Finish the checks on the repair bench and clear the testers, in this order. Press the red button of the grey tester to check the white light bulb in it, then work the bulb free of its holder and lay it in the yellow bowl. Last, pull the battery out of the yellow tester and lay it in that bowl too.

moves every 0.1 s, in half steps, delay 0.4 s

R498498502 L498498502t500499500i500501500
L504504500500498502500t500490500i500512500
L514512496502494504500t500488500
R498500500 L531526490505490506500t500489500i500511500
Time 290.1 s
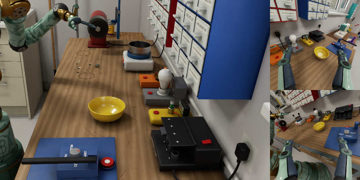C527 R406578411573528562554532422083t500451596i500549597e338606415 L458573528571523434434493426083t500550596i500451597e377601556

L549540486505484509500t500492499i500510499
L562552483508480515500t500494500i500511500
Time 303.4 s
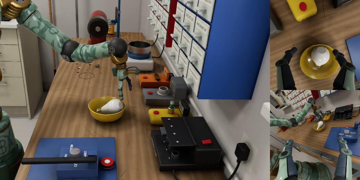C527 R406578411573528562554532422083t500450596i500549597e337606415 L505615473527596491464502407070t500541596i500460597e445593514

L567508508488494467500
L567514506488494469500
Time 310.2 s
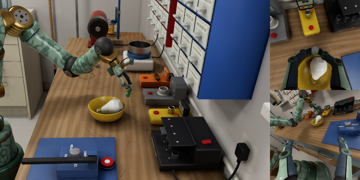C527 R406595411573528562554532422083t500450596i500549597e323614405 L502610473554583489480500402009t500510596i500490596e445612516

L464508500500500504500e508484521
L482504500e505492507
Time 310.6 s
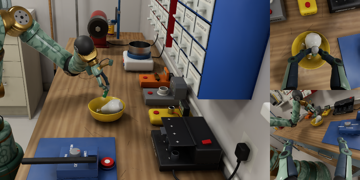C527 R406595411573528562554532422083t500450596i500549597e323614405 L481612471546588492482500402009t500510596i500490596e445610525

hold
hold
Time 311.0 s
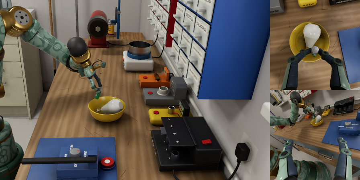C527 R406595411573528562554532422083t500450596i500549597e324614405 L478613471545589492482500402009t500510596i500490596e446609526

L498534502
L498546502
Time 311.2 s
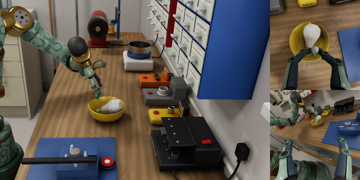C527 R406595411573528562554532422083t500450596i500549597e324614405 L478613471545589492482500402009t500510596i500490596e446609526

L498550502
L498548502
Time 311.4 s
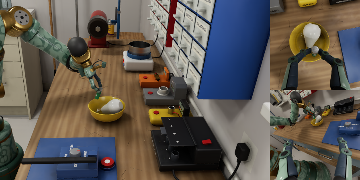C527 R406595411573528562554532422083t500450596i500549597e324614405 L478614471545589492482500402009t500510596i500490596e446609526

L498540500
L498530500
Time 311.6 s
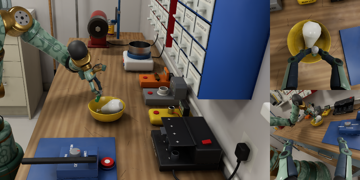C527 R406595411573528562554532422083t500450596i500549597e324614405 L478617471545589492482500402009t500510596i500490596e444611527

L498520502
L498510502
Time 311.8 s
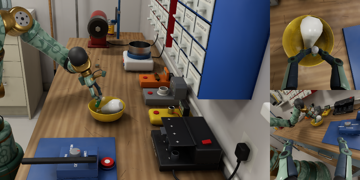C527 R406595411573528562554532422083t500450596i500549597e324614405 L478625471545589492482500402009t500510596i500490596e441613530

hold
hold
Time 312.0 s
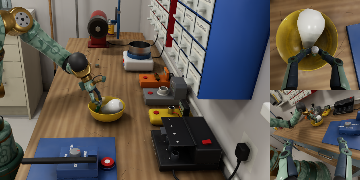C527 R406595411573528562554532422083t500450596i500549597e324614405 L478628471545589492482500402009t500510596i500490596e440614530

hold
Lt500496499i500506498
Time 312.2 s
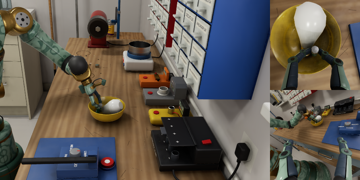C527 R406595411573528562554532422083t500450596i500549597e324614405 L478631471545589492482500402009t500510596i500490596e439615531

L498496502t500499500i500501500
Lt500502500i500498500
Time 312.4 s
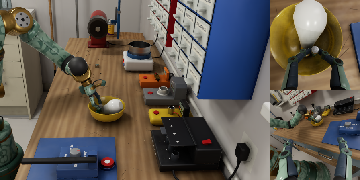C527 R406595411573528562554532422083t500450596i500549597e324614405 L478631471545589492482500402009t500510596i500490596e439615531

Lt500504500i500496500
L500496502t500508500i500492500
L500492502i500493500
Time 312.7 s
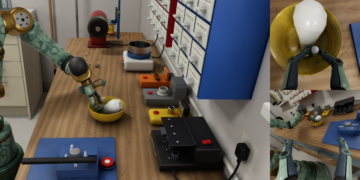C527 R406595411573528562554532422083t500450596i500549597e324614405 L478631471545589492482500402010t500510596i500490596e439615531

L498484500t500505500
L498476500e511490495
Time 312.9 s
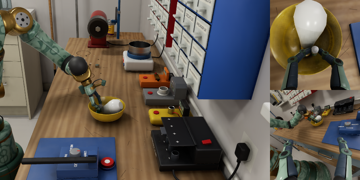C527 R406595411573528562554532422083t500450596i500549597e324614405 L478631471545589492482500402013t500512596i500488597e439615531

L498464502e515486492
L500450502e518484486
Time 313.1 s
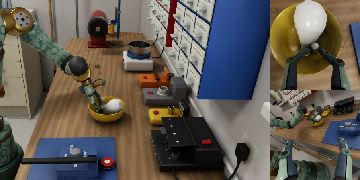C527 R406595411573528562554532422083t500450596i500549597e324614405 L478631471545589492482500402018t500514596i500486596e439615531

L504436500e524480477
L508428497e529472472
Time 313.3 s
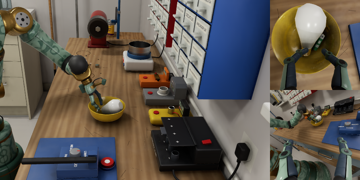C527 R406595411573528562554532422083t500450596i500549597e324614405 L478629471545589492482500402026t500519596i500482597e440615530

L507426495e538454483
L508432497e544438499
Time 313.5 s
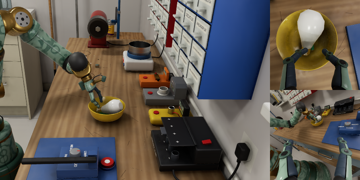C527 R406595411573528562554532422083t500450596i500549597e324614405 L478625471545589492482500402027t500519596i500481596e441613530

L506450499e535446504
L502468502e520464502
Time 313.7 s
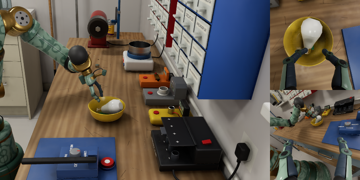C527 R406595411573528562554532422083t500450596i500549597e323614405 L479617471545589492482500402028t500519596i500481596e446609526

L500484500e510482501
hold
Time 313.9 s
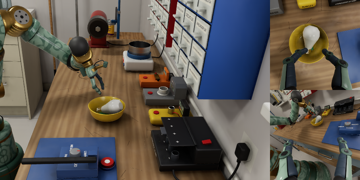C527 R406595411573528562554532422083t500450596i500549597e323614405 L480609470545589492482500402028t500519596i500481596e451602526

L498498502
L498498502
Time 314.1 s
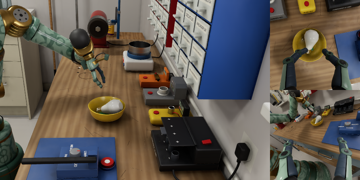C527 R406595411573528562554532422083t500450596i500549597e323614405 L480604470545589492482500402028t500519596i500481596e453598527

hold
hold
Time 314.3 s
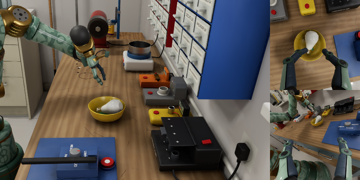C527 R406595411573528562554532422083t500450596i500549597e323614405 L480603470545589492482500402028t500519596i500481596e453598527

hold
hold
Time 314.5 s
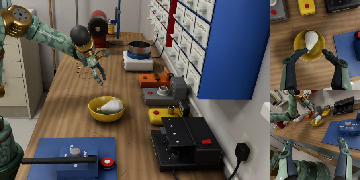C527 R406595411573528562554532422083t500450596i500549597e323614405 L480603470545589492482500402028t500519596i500481596e453597527

hold
hold
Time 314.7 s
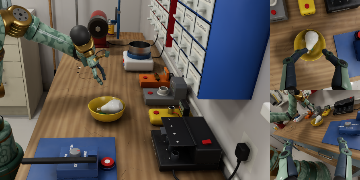C527 R406595411573528562554532422083t500450596i500549597e323614405 L480603470545589492482500402028t500519596i500481596e453597527

hold
hold
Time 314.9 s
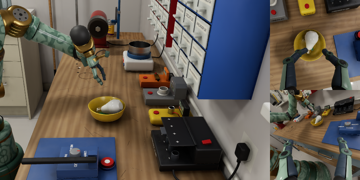C527 R406595411573528562554532422083t500450596i500549597e323614405 L480603470545589492482500402028t500519596i500481596e453597527

hold
hold
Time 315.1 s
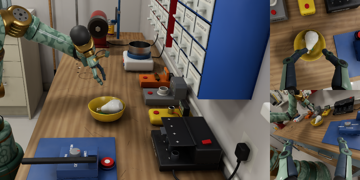C527 R406595411573528562554532422083t500450596i500549597e323614405 L480603470545589492482500402028t500519596i500481596e453597527

done
